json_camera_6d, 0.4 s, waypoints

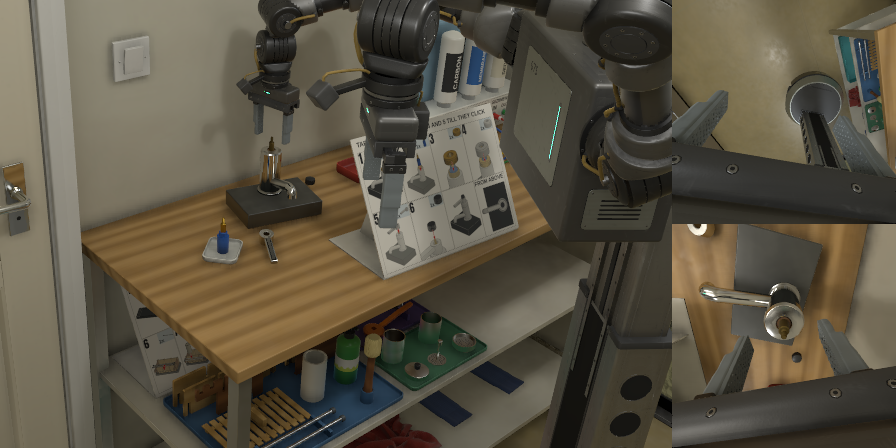R -145 -206 2120, -7 86 50, -82 -34 47, 68. L 52 -37 1119, -8 86 50, -12 -50 86, 110. Base. Camera 1890, 8 -87 -50
{"right": {"position": [-0.145, -0.206, 2.120], "rotation": [-0.572, 0.372, -0.731, -0.817, -0.337, 0.467], "gripper": 0.068}, "left": {"position": [0.052, -0.037, 1.119], "rotation": [-0.990, -0.004, -0.144, -0.123, -0.502, 0.856], "gripper": 0.110}, "base": [0.000, 0.000, 0.000]}

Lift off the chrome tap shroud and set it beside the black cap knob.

{"right": {"position": [-0.149, -0.167, 2.141], "rotation": [-0.571, 0.372, -0.732, -0.817, -0.338, 0.466], "gripper": 0.068}, "left": {"position": [0.052, -0.037, 1.119], "rotation": [-0.990, -0.004, -0.144, -0.123, -0.502, 0.856], "gripper": 0.110}, "base": [0.000, 0.000, 0.000]}
